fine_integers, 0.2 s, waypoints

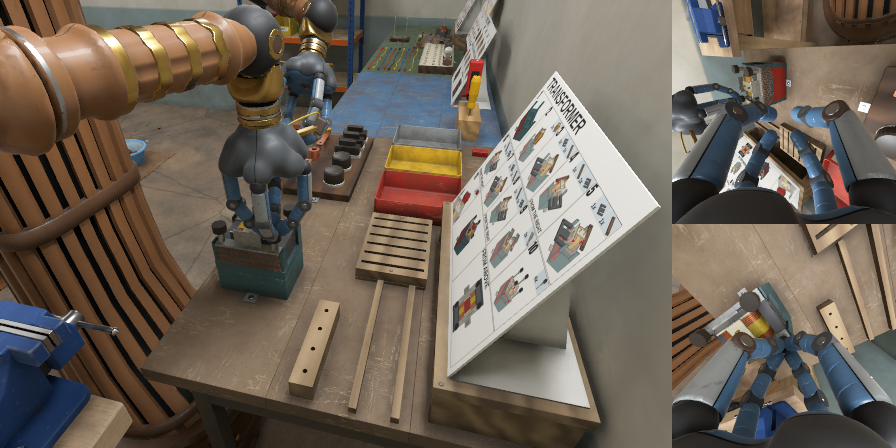R 515 -102 160, 0 0 -100, 29 -96 0, 6, tips 0 -12 176, 14 -1 177, 1 14 177, -14 1 177. L 441 173 205, 6 -70 -71, -75 44 -50, 35, tips 0 28 179, 27 0 179, 0 -28 179, -28 0 178. Base. Camera 788 -573 542, -27 77 -58, 95 32 0
51496,-10215,15967,31037,4641,34,613,0,-1205,17612,1440,-85,17681,61,1368,17727,-1417,57,17694,44149,17266,20507,11286,-24324,10390,3549,0,2752,17873,2690,-18,17851,-7,-2757,17861,-2764,6,17838,0,0,0

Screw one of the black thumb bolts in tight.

51490,-10117,16044,31085,4266,13,890,0,-1711,17759,1639,12,17682,-42,1566,17724,-1618,-47,17696,44161,17295,20503,11286,-24322,10388,3604,0,2731,17876,2769,12,17885,19,-2763,17860,-2735,-7,17874,10,5,1
